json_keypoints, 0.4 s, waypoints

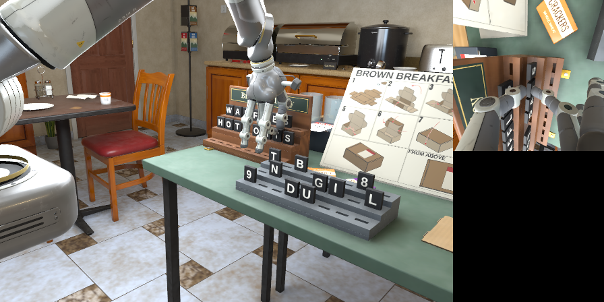R 788 -11 106, 38 -3 -92, -92 6 -39, 8, tips 0 -16 176, 30 117 164, 0 15 178, -30 110 168. Base. Camera -73 -571 340, 72 63 -29, 66 -75 1
{"arm": {"points": [741.5, -7.9, 217.2, 800.3, -12.3, 111.8, 775.0, -10.6, 101.2], "thumb": [0.0, -15.5, 176.1], "index": [30.3, 116.9, 163.8], "middle": [0.0, 15.3, 178.1], "ring": [-30.3, 110.4, 167.8]}, "base": [0.0, 0.0, 0.000]}

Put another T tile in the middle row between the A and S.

{"arm": {"points": [729.2, -8.6, 230.5, 794.6, -13.5, 127.9, 756.2, -10.8, 111.8], "thumb": [0.0, -24.4, 176.1], "index": [30.3, 121.9, 159.8], "middle": [0.0, 20.3, 178.0], "ring": [-30.3, 118.9, 161.3]}}
